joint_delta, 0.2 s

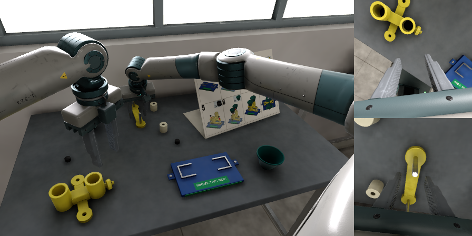R joints 82 6 -99 41 -103 66 56, 861 -105 34, 29 -8 -95, 27 96 1, 50. L joints 90 36 -82 114 -88 97 -76, 542 144 208, 0 0 -100, 43 -90 0, 51. Torso joints 730. Camera 116 246 638, 63 -48 -61, -59 -81 3

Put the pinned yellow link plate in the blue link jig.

R485488498469496482486500
